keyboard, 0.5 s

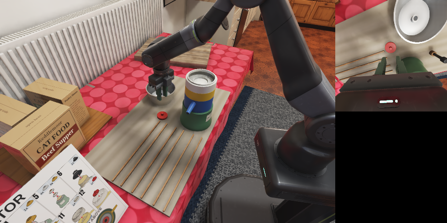R -26 540 670, 1 100 -1, 68 0 73, 28. Base. Camera 687, 0 69 72, 100 0 0

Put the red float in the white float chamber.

> a4 f63 s1
